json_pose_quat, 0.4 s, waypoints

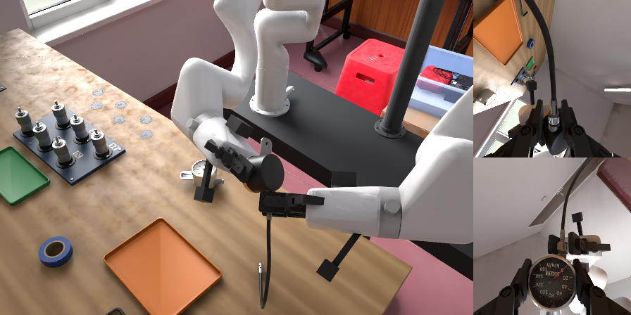R 533 46 247, 24 95 18, -67 30 -68, 58. L 542 101 226, 56 -82 -12, 47 20 86, 27. Camera 881 355 730, -51 -52 -69, -71 70 0
{"right": {"position": [0.533, 0.046, 0.247], "rotation": [0.739, -0.553, 0.322, 0.212], "gripper": 0.058}, "left": {"position": [0.542, 0.101, 0.226], "rotation": [0.664, 0.632, 0.398, 0.026], "gripper": 0.027}}

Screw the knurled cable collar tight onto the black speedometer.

{"right": {"position": [0.538, 0.050, 0.260], "rotation": [0.625, -0.747, 0.163, 0.158], "gripper": 0.049}, "left": {"position": [0.549, 0.102, 0.234], "rotation": [0.459, 0.793, 0.390, -0.085]}}
